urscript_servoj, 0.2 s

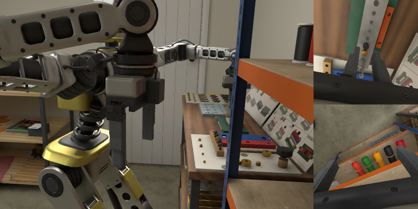R joints 28 103 -7 121 -69 102 -151, 291 -391 221, 0 0 -100, 0 100 0, 110. L joints 118 76 -118 101 -84 88 128, 410 411 119, 1 0 -100, 97 25 1, 23. Torso joints 343. Base. Camera 464 -788 399, -31 92 -24, 94 33 2
servoj([0.4807, 1.7967, -0.1155, 2.1122, -1.1990, 1.7781, -2.6283]) # right
rq_move(0) # right
servoj([2.0636, 1.3198, -2.0510, 1.7553, -1.4595, 1.5368, 2.2305]) # left
rq_move(201) # left
set_torso([0.343])
set_base([0.000, 0.000, 0.0000])

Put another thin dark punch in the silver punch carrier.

servoj([0.4778, 1.7951, -0.1113, 2.1106, -1.1993, 1.7801, -2.6285]) # right
servoj([2.1854, 1.2898, -2.0691, 1.7893, -1.3975, 1.6178, 2.2389]) # left
set_base([0.000, 0.000, -0.0001])
